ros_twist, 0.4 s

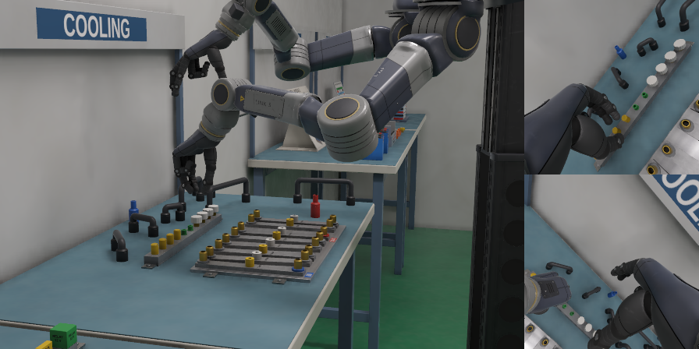R 577 18 349, 0 0 -100, 100 0 0, 96, tips 15 -12 123, 23 106 124, 6 106 125, -10 40 66, -21 39 60. L 577 89 143, -1 1 -100, -81 58 1, 20, tips 15 -30 124, 24 -64 125, 7 -64 125, -10 -40 66, -21 -39 60. Base. Camera 379 1584 440, 4 -98 -18, -100 -4 0

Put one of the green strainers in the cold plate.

right_twist: {linear: {x: 0.000, y: -0.001, z: 0.000}, angular: {x: 0.00, y: 0.00, z: 0.00}}
right_gripper: {position: 0.096}
right_thumb: {thumb_x: 0.000, thumb_y: 0.000, thumb_z: 0.000}
right_index: {index_x: 0.000, index_y: 0.000, index_z: 0.000}
right_middle: {middle_x: 0.000, middle_y: 0.000, middle_z: 0.000}
right_ring: {ring_x: 0.000, ring_y: 0.000, ring_z: 0.000}
right_little: {little_x: 0.000, little_y: 0.000, little_z: 0.000}
left_twist: {linear: {x: 0.087, y: -0.120, z: -0.164}, angular: {x: -0.01, y: -0.01, z: -0.25}}
left_gripper: {position: 0.020}
left_thumb: {thumb_x: 0.000, thumb_y: 0.000, thumb_z: 0.000}
left_index: {index_x: 0.000, index_y: 0.000, index_z: 0.000}
left_middle: {middle_x: 0.000, middle_y: 0.000, middle_z: 0.000}
left_ring: {ring_x: 0.000, ring_y: 0.000, ring_z: 0.000}
left_little: {little_x: 0.000, little_y: 0.000, little_z: 0.000}
cmd_vel: {linear: {x: 0.000, y: 0.000}, angular: {z: 0.000}}
